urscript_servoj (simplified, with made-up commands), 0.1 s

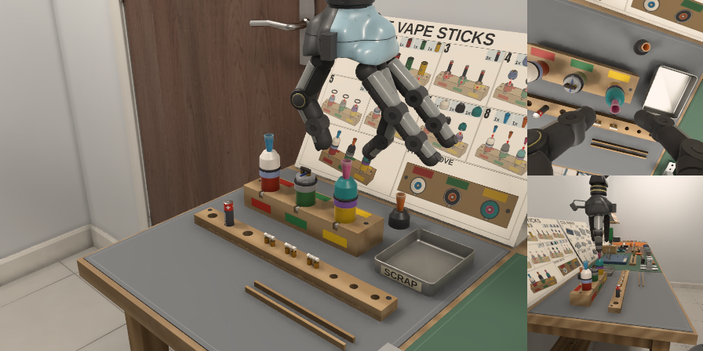R joints -18 30 -8 107 6 42 77, 679 132 159, 0 0 -100, 35 -94 0, 45, tips 0 -35 176, 30 124 157, 0 33 178, -30 122 159. Torso joints 498. Camera 145 -393 448, 54 73 -42, 79 -61 -3
servoj([-0.3190, 0.5291, -0.1387, 1.8736, 0.1011, 0.7411, 1.3395])
rq_move(179)
set_thumb([0.000, -0.035, 0.176])
set_index([0.030, 0.124, 0.157])
set_middle([0.000, 0.033, 0.178])
set_ring([-0.030, 0.122, 0.159])
set_torso([0.498])

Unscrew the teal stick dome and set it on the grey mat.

servoj([-0.3156, 0.5426, -0.1363, 1.8765, 0.1036, 0.7253, 1.3343])
rq_move(182)
set_thumb([0.000, -0.034, 0.176])
set_index([0.030, 0.125, 0.157])
set_middle([0.000, 0.031, 0.178])
set_ring([-0.030, 0.125, 0.157])
